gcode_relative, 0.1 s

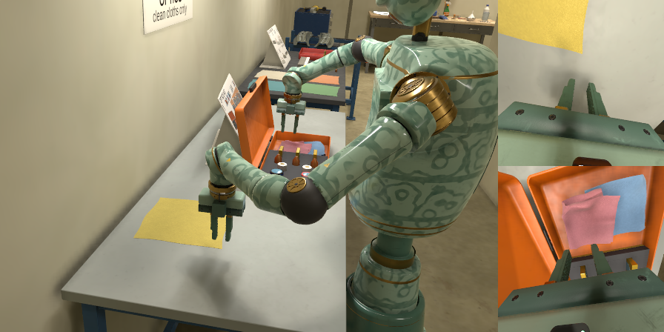R 384 -589 105, 1 1 -100, -100 -2 -1, 38. L 462 208 76, -1 -1 -100, -100 -3 1, 24. Base. Camera 224 1215 726, 16 -90 -40, -98 -19 5

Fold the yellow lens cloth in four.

T1 G91 G1 X-3.0 Y20.2 Z3.2
T2 G91 G1 X4.2 Y-14.4 Z-2.0
